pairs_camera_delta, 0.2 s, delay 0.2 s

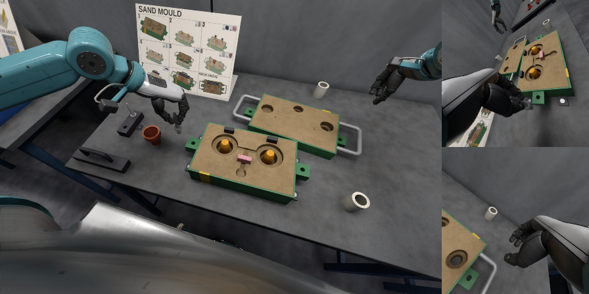R 468 -154 524, 0 54 84, 41 -76 50, 27, tips 15 26 125, 24 68 126, 6 68 125. L -126 -78 487, 0 55 84, -93 30 -20, 3, tips 15 -36 124, 24 -53 125, 7 -55 126. Base. Camera 526, 0 -55 -84

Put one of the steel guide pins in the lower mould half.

R: position x=+0 y=+0 z=+0 thumb thumb_x=+0 thumb_y=+0 thumb_z=+0 index index_x=+0 index_y=+0 index_z=+0 middle middle_x=+0 middle_y=+0 middle_z=+0 | L: position x=+38 y=+25 z=+12 rotation rx=+0.1 ry=+1.7 rz=+1.8 grip=-3 thumb thumb_x=+2 thumb_y=-10 thumb_z=-3 index index_x=-2 index_y=+4 index_z=-2 middle middle_x=-1 middle_y=+6 middle_z=-4 | base forward=+0 left=+0 turn_left=+0.0
